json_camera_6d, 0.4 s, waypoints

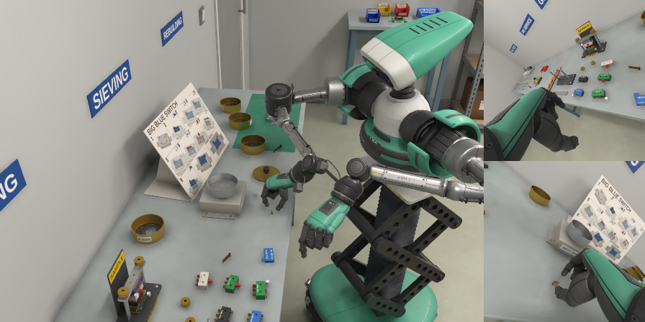R 102 147 1475, -9 81 57, -92 -29 27, 12, tips 15 28 124, 15 66 125, 6 44 75, -10 40 66, -22 39 60. L 185 218 1120, -3 91 42, 81 -23 55, 42, tips 15 -8 125, 15 -86 126, 6 -44 74, -10 -40 66, -21 -39 60. Base. Camera 953, -2 -84 -54
{"right": {"position": [0.102, 0.147, 1.475], "rotation": [-0.390, 0.501, -0.772, -0.916, -0.294, 0.272], "gripper": 0.012, "thumb": [0.015, 0.028, 0.124], "index": [0.015, 0.066, 0.125], "middle": [0.006, 0.044, 0.075], "ring": [-0.010, 0.040, 0.066], "little": [-0.022, 0.039, 0.060]}, "left": {"position": [0.185, 0.218, 1.120], "rotation": [-0.591, -0.357, 0.723, 0.806, -0.229, 0.546], "gripper": 0.042, "thumb": [0.015, -0.008, 0.125], "index": [0.015, -0.086, 0.126], "middle": [0.006, -0.044, 0.074], "ring": [-0.010, -0.040, 0.066], "little": [-0.021, -0.039, 0.060]}, "base": [0.000, 0.000, 0.000]}

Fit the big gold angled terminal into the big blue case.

{"right": {"position": [0.101, 0.165, 1.487], "rotation": [-0.390, 0.498, -0.775, -0.916, -0.293, 0.273], "gripper": 0.013, "thumb": [0.015, 0.027, 0.124], "index": [0.015, 0.066, 0.125], "middle": [0.006, 0.044, 0.075], "ring": [-0.010, 0.040, 0.066], "little": [-0.022, 0.039, 0.060]}, "left": {"position": [0.185, 0.218, 1.119], "rotation": [-0.591, -0.357, 0.723, 0.806, -0.228, 0.546], "gripper": 0.042, "thumb": [0.015, -0.007, 0.125], "index": [0.015, -0.086, 0.126], "middle": [0.006, -0.044, 0.073], "ring": [-0.010, -0.041, 0.066], "little": [-0.021, -0.039, 0.060]}, "base": [0.000, 0.000, 0.000]}
